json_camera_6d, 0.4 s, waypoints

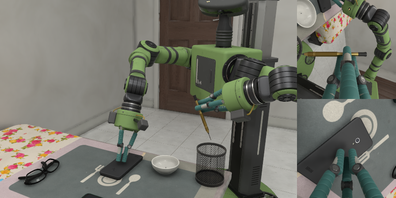R -86 182 877, -20 97 -13, -42 -20 -88, 10. L 148 21 784, -67 24 71, -61 -72 -33, 12. Camera 446, 0 -96 -27
{"right": {"position": [-0.086, 0.182, 0.877], "rotation": [0.884, 0.123, -0.450, -0.422, -0.201, -0.884], "gripper": 0.010}, "left": {"position": [0.148, 0.021, 0.784], "rotation": [-0.430, 0.650, -0.627, -0.609, -0.721, -0.330], "gripper": 0.012}}

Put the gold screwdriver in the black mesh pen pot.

{"right": {"position": [-0.085, 0.172, 0.876], "rotation": [0.880, 0.125, -0.458, -0.428, -0.206, -0.880], "gripper": 0.010}, "left": {"position": [0.149, 0.020, 0.784], "rotation": [-0.430, 0.649, -0.628, -0.609, -0.722, -0.329], "gripper": 0.007}}
